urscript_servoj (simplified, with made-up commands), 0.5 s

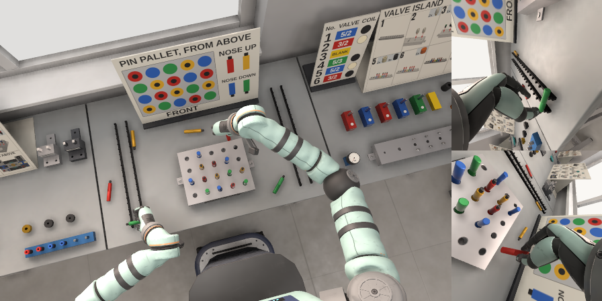R joints 54 25 -39 81 78 -87 -9, 554 -60 111, 22 -23 -95, 26 95 -16, 2, tips 13 29 104, 13 49 105, 5 37 55. L joints 19 48 -53 130 39 -134 92, 353 277 49, 2 62 -79, -100 4 0, 14, tips 13 -21 104, 13 -58 105, 6 -37 62. Torso joints 327. Base. Camera 240 21 1088, 25 -6 -97, -24 -97 0
right: servoj([0.9395, 0.4348, -0.6810, 1.4131, 1.3593, -1.5192, -0.1500])
right: rq_move(249)
right: set_thumb([0.013, 0.029, 0.104])
right: set_index([0.013, 0.049, 0.105])
right: set_middle([0.005, 0.037, 0.055])
left: servoj([0.3331, 0.8294, -0.9183, 2.2625, 0.6802, -2.3348, 1.6144])
left: rq_move(210)
left: set_thumb([0.013, -0.021, 0.104])
left: set_index([0.013, -0.058, 0.105])
left: set_middle([0.006, -0.037, 0.062])
set_torso([0.327])
set_base([0.000, 0.000, 0.0000])

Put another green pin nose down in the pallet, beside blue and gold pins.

right: servoj([0.6356, 0.6414, -0.7238, 1.9255, 1.1844, -1.2734, -0.7394])
right: rq_move(255)
right: set_thumb([0.014, 0.034, 0.102])
right: set_index([0.014, 0.042, 0.103])
right: set_middle([0.005, 0.037, 0.054])
left: servoj([0.3357, 0.8301, -0.9188, 2.2591, 0.6807, -2.3308, 1.6128])
left: rq_move(209)
